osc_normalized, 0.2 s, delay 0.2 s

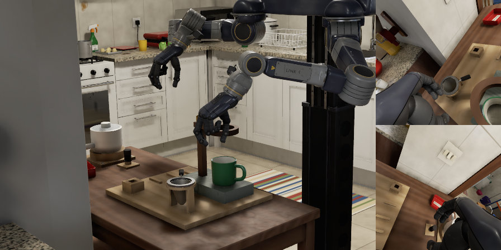R 433 -255 1155, 0 0 -100, 96 -27 0, 42, tips 15 18 124, 24 75 125, 6 76 125, -10 40 66, -22 39 59. L 592 163 1069, -7 -3 -100, -89 45 5, 36, tips 15 -22 124, 24 -72 125, 7 -73 125, -10 -40 66, -21 -39 60. Base. Camera 1707 1436 1525, -61 -76 -24, -77 63 -3

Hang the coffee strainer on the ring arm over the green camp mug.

[-0.046, -0.172, 0.010, 0.000, 0.000, 0.000, 0.13, 0.000, 0.000, 0.000, 0.000, 0.000, 0.000, 0.000, 0.000, 0.000, 0.000, 0.000, 0.000, 0.000, 0.000, 0.000, 0.067, -0.229, -0.149, -0.006, 0.012, -0.116, 0.25, 0.000, 0.000, 0.000, 0.000, 0.000, 0.000, 0.000, 0.000, 0.000, 0.000, 0.000, 0.000, 0.000, 0.000, 0.000, 0.000, 0.000, 0.000]
